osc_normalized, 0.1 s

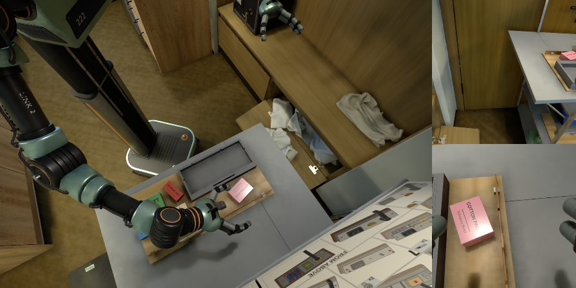R 613 -375 152, 62 46 -64, 63 -78 6, 105, tips 0 -62 145, 12 60 147, -12 60 147. L 636 268 257, 55 -81 -21, -82 -57 6, 126, tips 0 75 145, 12 -74 147, -12 -74 147. Base. Camera 602 -469 830, -14 38 -91, 96 26 -4

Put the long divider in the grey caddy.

[-0.003, 0.001, -0.113, 0.000, 0.000, 0.000, -0.41, 0.000, 0.010, 0.001, 0.000, -0.025, 0.001, 0.000, -0.025, 0.001, 0.000, 0.000, 0.000, 0.000, 0.000, 0.000, -1.00, 0.000, 0.000, 0.000, 0.000, 0.000, 0.000, 0.000, 0.000, 0.000, 0.000, 0.000, 0.000]
